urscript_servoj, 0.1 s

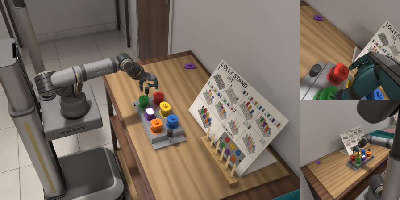R joints -58 -52 -65 120 -52 51 19, 405 -162 152, 3 9 -100, 99 -15 2, 38, tips 13 5 105, 13 75 106, 5 37 63. Torso joints 423. Base. Camera 47 -1165 1046, 25 70 -67, 94 -34 0
servoj([-1.0120, -0.9047, -1.1344, 2.0867, -0.9040, 0.8964, 0.3271])
rq_move(134)
set_thumb([0.013, 0.005, 0.105])
set_index([0.013, 0.075, 0.106])
set_middle([0.005, 0.037, 0.063])
set_torso([0.423])
set_base([0.000, 0.000, 0.0000])

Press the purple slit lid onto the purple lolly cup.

servoj([-1.2552, -0.8375, -1.2826, 1.9884, -0.8676, 0.7998, 0.4806])
rq_move(161)
set_thumb([0.013, 0.011, 0.105])
set_index([0.013, 0.069, 0.105])
set_base([0.000, 0.000, -0.0001])
